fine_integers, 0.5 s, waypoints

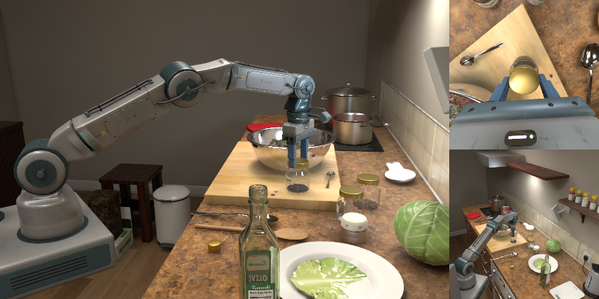R 737 -147 124, 1 0 -100, -95 -31 -1, 60. Camera -94 -1023 515, 52 80 -28, 83 -55 -3
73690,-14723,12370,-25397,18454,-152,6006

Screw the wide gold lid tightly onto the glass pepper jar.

73749,-14812,11537,-13241,28485,-69,5002
